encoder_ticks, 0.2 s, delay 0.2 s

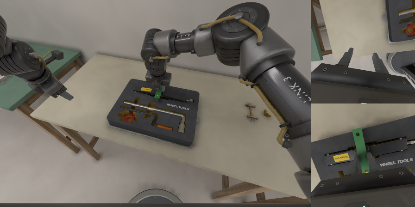R joints 103 -7 -119 69 -67 5 4, 632 -22 109, 28 -9 -96, -28 -96 1, 25. L joints 129 52 -124 127 -71 -4 -60, 497 361 220, 37 6 -93, -61 -74 -29, 58. Torso joints 766. Base. Head 0 50. Camera 127 0 597, 64 0 -77, 0 -100 0
3217,1968,691,2837,1288,2108,2095,25,3513,2634,641,3497,1239,1997,1367,58,766,0,0,2048,2049,2622

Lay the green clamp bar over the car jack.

3206,1967,687,2835,1294,2099,2096,1,3513,2635,641,3497,1239,1997,1367,58,766,0,0,2048,2049,2622
